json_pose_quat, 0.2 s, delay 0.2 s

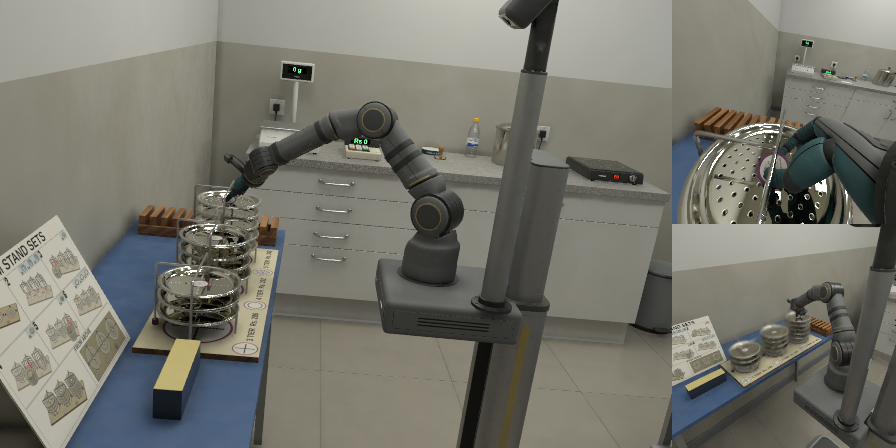R 584 -290 1015, 57 -16 -81, -22 -97 4, 11, tips 15 22 104, 13 54 105, 6 37 60. Base. Camera 351 1530 1511, -4 -96 -29, -99 1 10
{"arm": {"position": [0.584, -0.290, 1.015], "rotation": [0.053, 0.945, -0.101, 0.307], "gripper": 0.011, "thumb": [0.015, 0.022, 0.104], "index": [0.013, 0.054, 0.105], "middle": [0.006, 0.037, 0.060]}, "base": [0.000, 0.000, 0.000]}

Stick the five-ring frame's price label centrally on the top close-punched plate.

{"arm": {"position": [0.584, -0.292, 1.010], "rotation": [0.076, 0.946, -0.093, 0.302], "gripper": 0.018, "thumb": [0.013, 0.018, 0.105], "index": [0.013, 0.061, 0.106], "middle": [0.006, 0.037, 0.061]}}
